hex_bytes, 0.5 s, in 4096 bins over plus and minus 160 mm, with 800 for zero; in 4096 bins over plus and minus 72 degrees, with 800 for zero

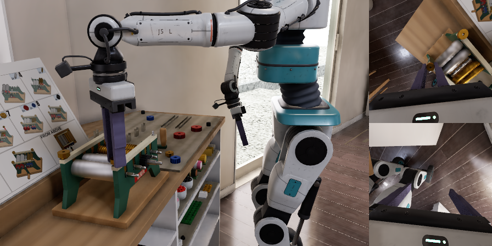R 271 559 1510, 28 94 -19, 10 17 98, 128. L -148 281 663, 0 100 0, -55 0 84, 26. Base. Camera 1175, -1 30 95, 100 2 0

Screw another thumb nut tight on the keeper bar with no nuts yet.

8008008008008008000007FE7FC8028027FCE71FFF800800800
